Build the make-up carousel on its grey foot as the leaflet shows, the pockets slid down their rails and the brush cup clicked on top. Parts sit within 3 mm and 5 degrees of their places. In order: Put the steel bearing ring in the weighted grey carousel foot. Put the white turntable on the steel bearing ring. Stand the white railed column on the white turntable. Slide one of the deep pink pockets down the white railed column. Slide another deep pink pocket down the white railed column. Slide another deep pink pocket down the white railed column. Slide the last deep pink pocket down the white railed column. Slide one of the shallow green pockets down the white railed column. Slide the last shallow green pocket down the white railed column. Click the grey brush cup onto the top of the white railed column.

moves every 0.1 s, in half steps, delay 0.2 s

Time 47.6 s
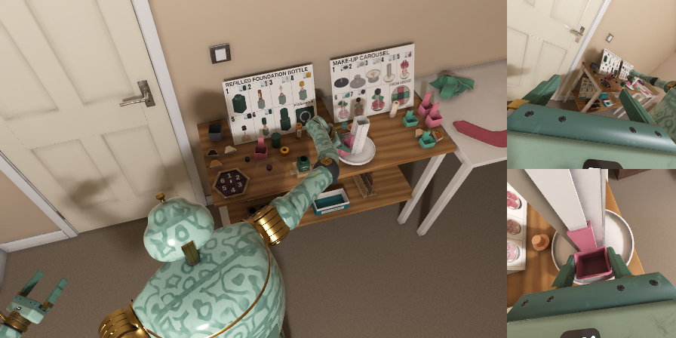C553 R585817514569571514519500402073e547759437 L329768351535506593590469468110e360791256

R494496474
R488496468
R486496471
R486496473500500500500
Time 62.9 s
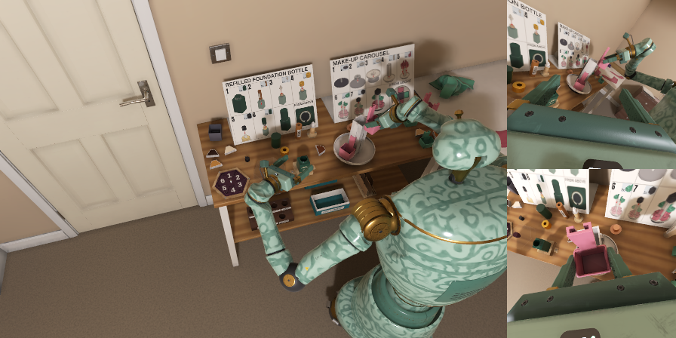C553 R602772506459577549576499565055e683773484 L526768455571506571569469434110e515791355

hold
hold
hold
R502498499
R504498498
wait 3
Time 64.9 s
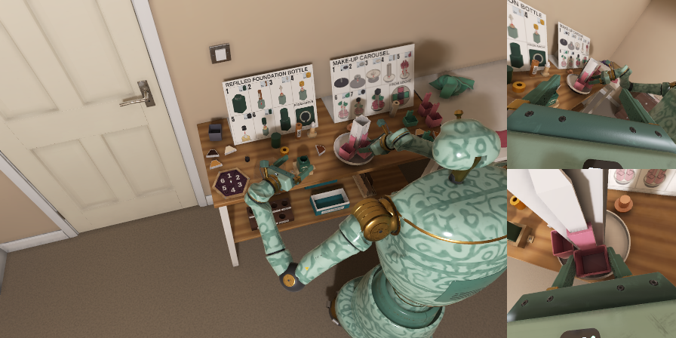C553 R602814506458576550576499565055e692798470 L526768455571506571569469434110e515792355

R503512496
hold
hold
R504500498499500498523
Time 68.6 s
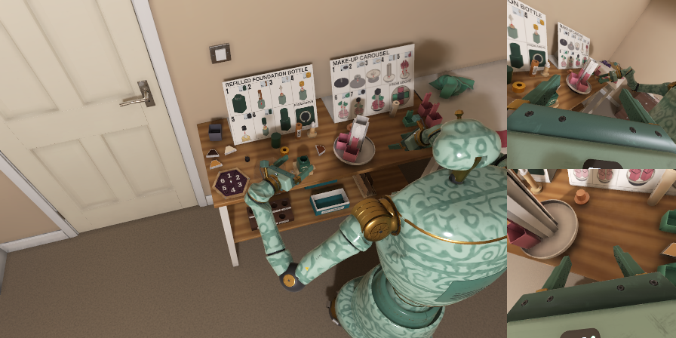C553 R642811515459574554578499562078e731792460 L526768455571506571569469434110e515791355

R597504563506520504500e549474473
R597504563506520504500e544474476
R598504565506522504500e537476479
R597504563506522504500e531478482
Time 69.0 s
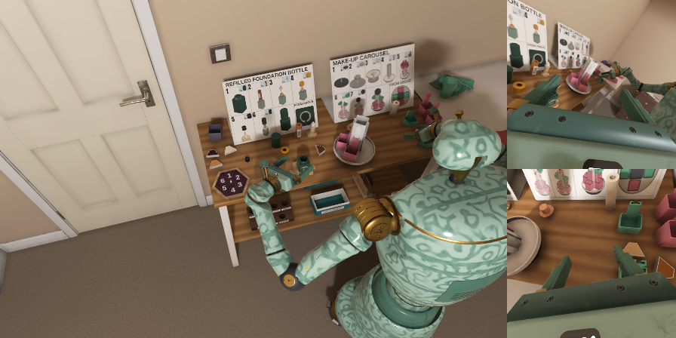C553 R662812529465570562587499550078e742786454 L526768455571506571569469434110e515791355

R597502563505520502500e524480486
R596504561505520502500e519484488
R592502559506520504500e514488493
R575502547505516502500
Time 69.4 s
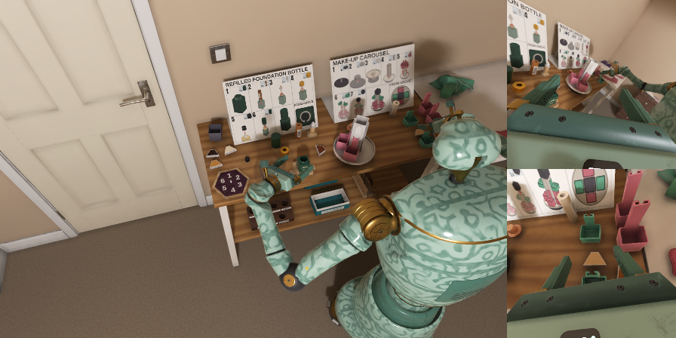C553 R683813543474567569593499536078e747782451 L526768455571506571569469434110e515791355

R553502534503512501500
R530500519
hold
hold
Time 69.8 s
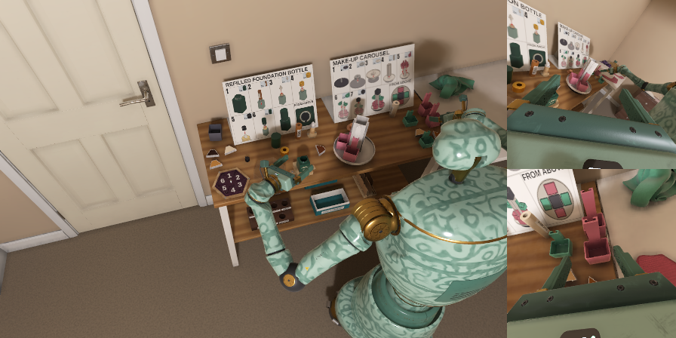C553 R697813552480565574597500526078e748780451 L526768455571506571569469434110e515792355

hold
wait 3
R497500499
hold
hold
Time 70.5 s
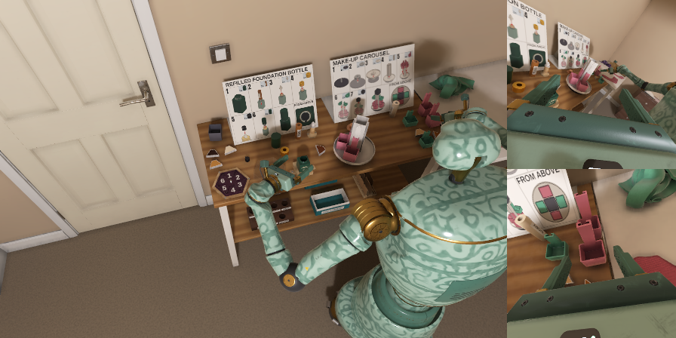C553 R698813552481565574597500526078e748781451 L526768455571506571569469434110e515792355

hold
R498514510
R496532522501500502500
R491550531
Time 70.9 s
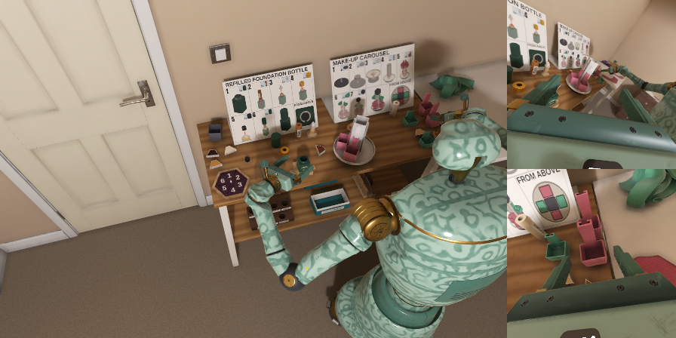C553 R697814553481565574597500526078e747781451 L526768455571506571569469434110e515792355

R491560531
R493552526
R496536518
R497518508
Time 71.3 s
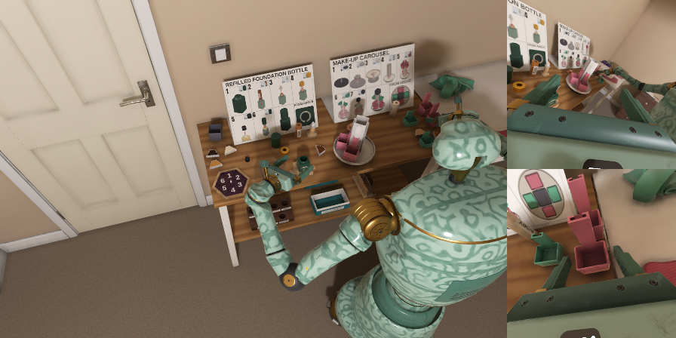C553 R695825559480564574597501526078e741787455 L526768455571506571569469434110e515792355

hold
hold
hold
hold
hold
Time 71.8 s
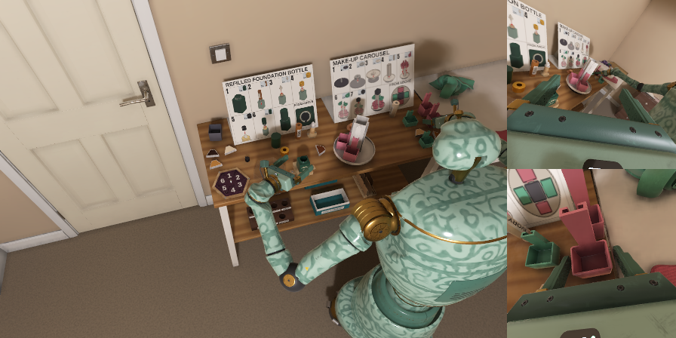C553 R695828560480564574597500526078e739788455 L526768455571506571569469434110e515792355

hold
R503498501
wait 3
R499500498500500500460
R499500498500500500460
R500500500500500500460
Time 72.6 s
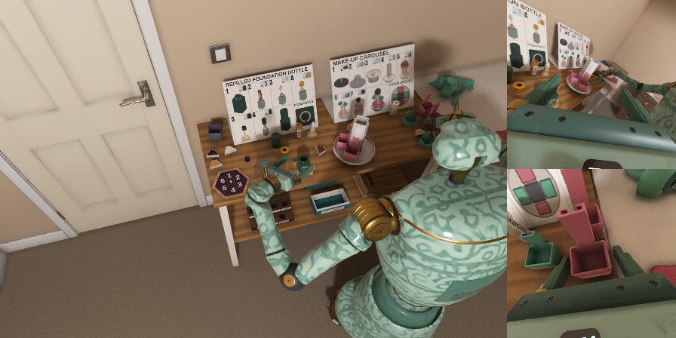C553 R695828561480564574597500526077e739788455 L526768455571506571569469434110e515792355

R500498500500500500490
R500486500500500500490
R499466498502500499490
R486446489
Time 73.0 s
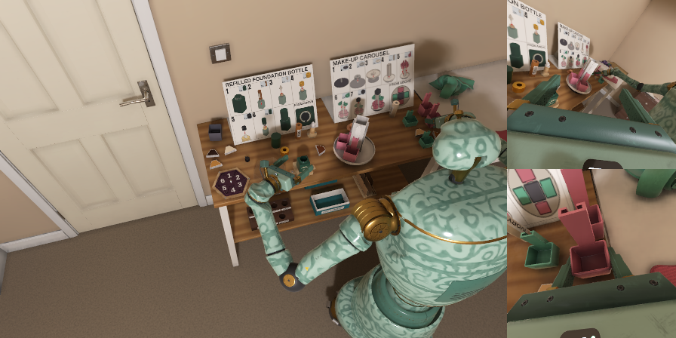C553 R695826561480564574597500526056e739788455 L526768455571506571569469434110e515792355

R462436474
R441436463e497500504
R427442454e487508506
R421448450498498501500e482510509
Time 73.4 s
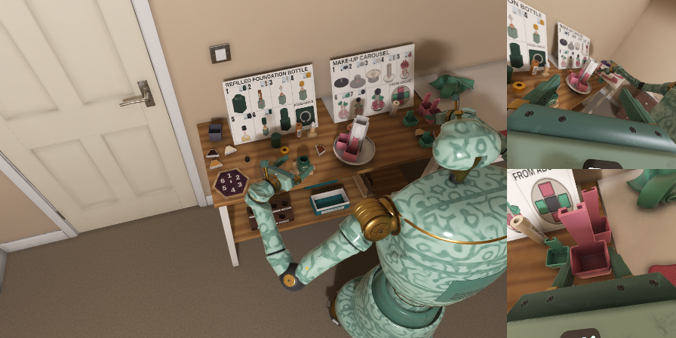C553 R688815556480564575597500526056e741786456 L526768455571506571569469434110e515792355

R419448447500496500500
R417450446500490500500
R415450447500482500500
R415450447498476501500
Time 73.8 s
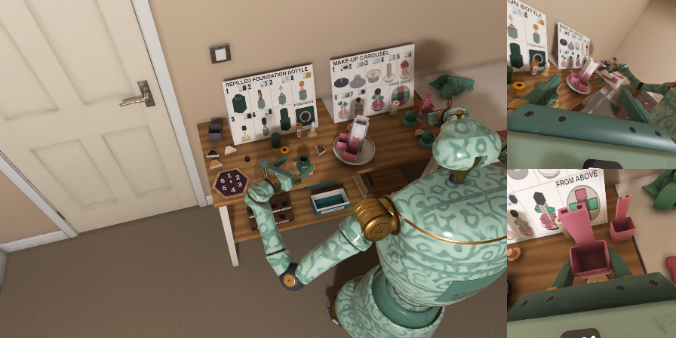C553 R672804545478564574596500529056e737788458 L526768455571506571569469434110e515791355

R414450445498470501500
R411450444500466500500e471496528
R411450444500464500500e466496531
R413450443500464500500e463492532
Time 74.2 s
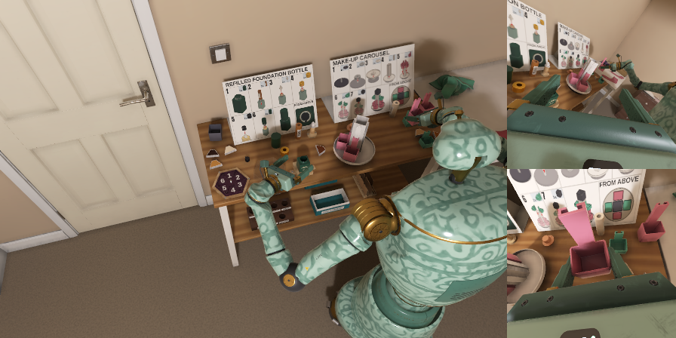C553 R654794534464564568588500547056e732786463 L526768455571506571569469434110e515792355

R416448444500466500500
R415448442500466500500
R413450443500464500500
R415450442498464501500
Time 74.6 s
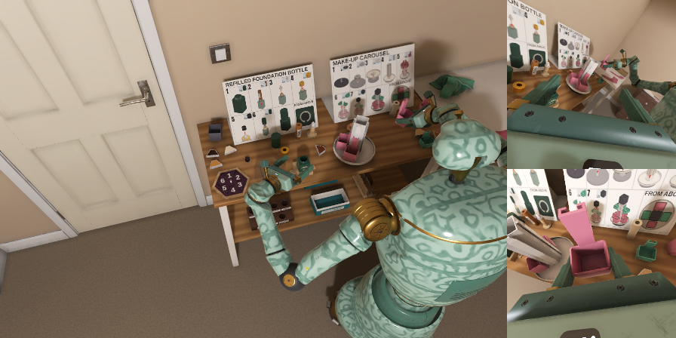C553 R636783522449564557574499567056e724784471 L526768455571506571569469434110e515792355

R418450443498464501500e442478536
R418450443500466500500e437478534
R418452445500466500500e433474532
R431468456500474500500e442482523
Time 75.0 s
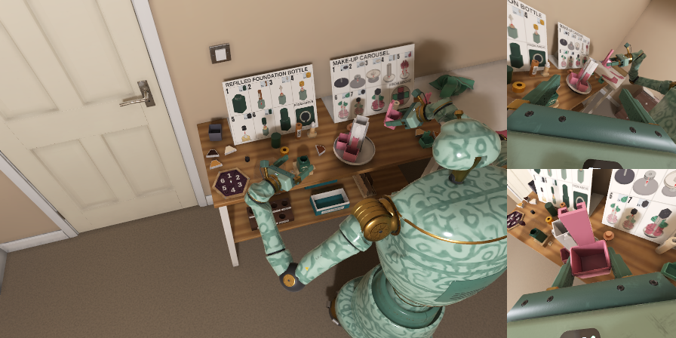C553 R616772508435565541552498585056e712779479 L526768455571506571569469434110e515792355

R447496480500484500500
R469512496
R487508502
hold
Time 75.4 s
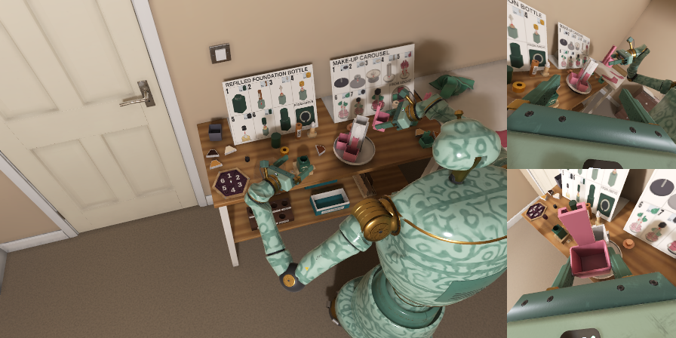C553 R606771504432565534543498590056e702778482 L526768455571506571569469434110e515791355

hold
R502500499
R500500504
R497502517498500501500
R495504525
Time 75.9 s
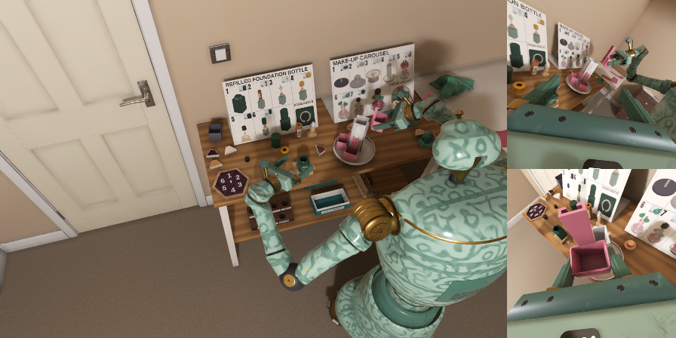C553 R606772505432565534543498590056e702778481 L526768455571506571569469434110e515791355

R496506527499500503500
R496504520
R498506510
R501508502
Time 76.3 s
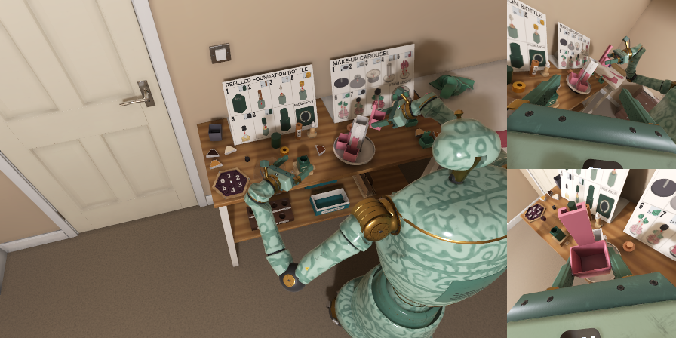C553 R605773510431564533543500590056e701779481 L526768455571506571569469434110e515791355

R501510497
R501510497
R500512500
R500508500
